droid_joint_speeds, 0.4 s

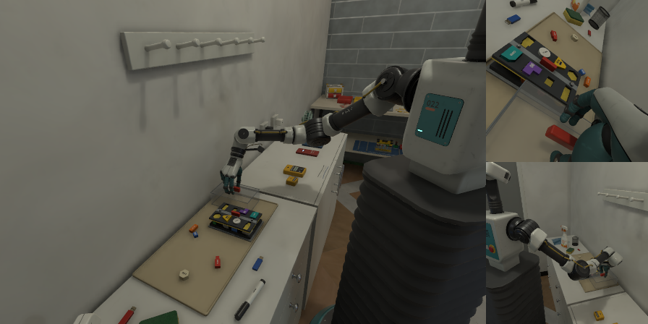R joints 17 46 71 75 -74 -60, 452 -486 903, 0 0 -100, 73 68 0, 42, tips 15 18 124, 23 73 125, 6 78 125, -10 40 63, -21 39 59. Torso joints 456. Base. Camera 670 401 1487, -25 -86 -45, -95 30 -3

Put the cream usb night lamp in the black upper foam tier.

[-0.08, 0.00, 0.38, -0.17, 0.08, 0.57, 0.60, 0.000, 0.000, 0.000, 0.000, 0.000, 0.000, -0.001, -0.011, 0.000, 0.000, 0.000, 0.005, 0.000, 0.000, 0.000, 0.000, 0.000, 0.000, 0.000]
